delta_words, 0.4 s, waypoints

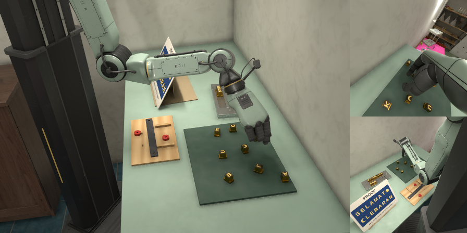R 213 668 843, 25 96 10, 27 3 -96, 14, tips 19 33 148, 20 79 150, 8 53 89, -14 49 79. Base. Camera 757, -5 56 83, 100 8 0

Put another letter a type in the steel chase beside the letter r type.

R right 21 down 5 near 85 cw 16 tipright 3 open 1t500500500i500500500m500500499r500500500 B500500500
